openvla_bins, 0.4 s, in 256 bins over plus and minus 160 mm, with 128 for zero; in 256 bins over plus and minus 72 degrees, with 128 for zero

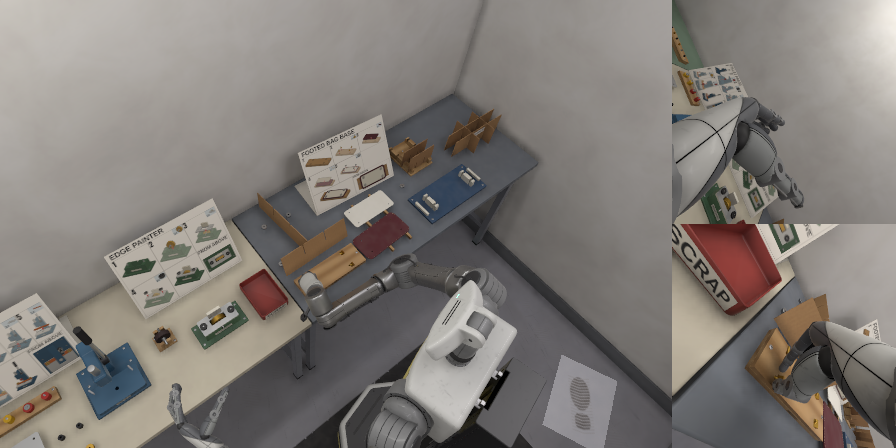R -81 247 1863, 29 24 93, -62 -69 37, 5, tips 16 35 134, 17 65 135, 7 47 80, -11 44 71. L -338 416 1201, 6 -92 39, 100 6 -1, 104, tips 9 10 133, 25 -112 135, 7 -113 135, -11 -113 131. Base. Camera 1735, 4 -54 -84

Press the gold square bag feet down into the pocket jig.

115 104 123 128 130 128 12 128 128 128 128 128 128 128 128 128 128 128 128 128 128 128 128 128 128 255 128 128 128 128 128 128 128 128 128 128 128 128 128 128 128
